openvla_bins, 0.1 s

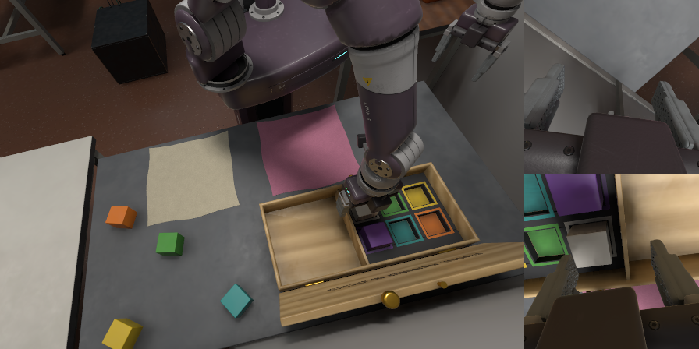R 222 68 594, 11 45 88, -96 28 -3, 78. L 488 -274 650, 10 46 88, -66 -63 40, 94. Base. Camera 1475, -10 -46 -88

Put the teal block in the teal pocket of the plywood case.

113 138 125 127 125 121 221 128 128 128 128 128 128 255 128 128 128
